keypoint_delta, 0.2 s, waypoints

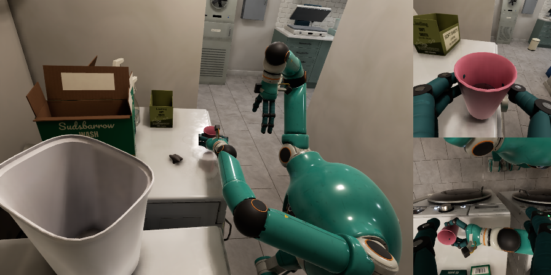R 242 442 795, 0 100 0, 12 0 -99, 126, tips 0 -75 146, 12 74 147, -12 74 147. L 80 628 918, -20 34 92, 98 -1 22, 56, tips 0 39 145, 12 -34 146, -12 -34 146. Camera 702, 6 57 82, 100 -10 0

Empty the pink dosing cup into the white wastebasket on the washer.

R500500500 L497455494485501496514501502t500487498i500511498m500511498
